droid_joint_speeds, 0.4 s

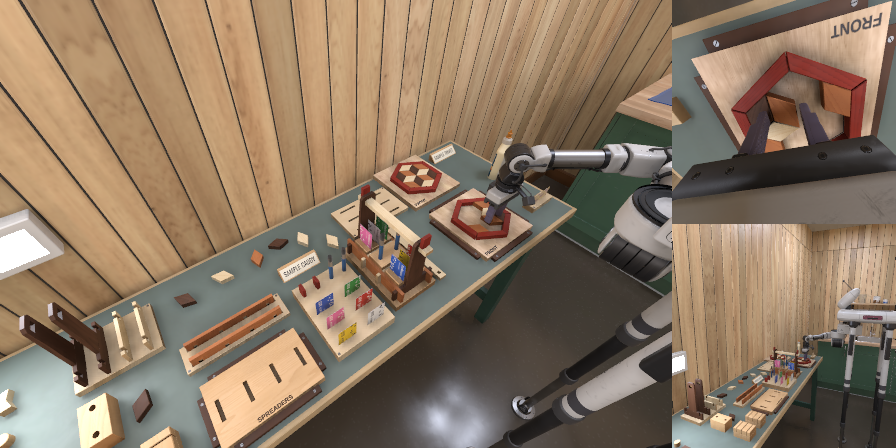R joints 86 90 -95 132 -93 86 -134, 575 -128 49, 0 0 -100, 1 100 0, 43. Torso joints 670. Base. Camera 243 703 809, 58 -38 -72, -58 -82 -4

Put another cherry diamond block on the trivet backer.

[-0.01, 0.01, 0.01, 0.02, 0.01, 0.01, 0.02, 1.00, 0.000, 0.000, 0.000, 0.000]
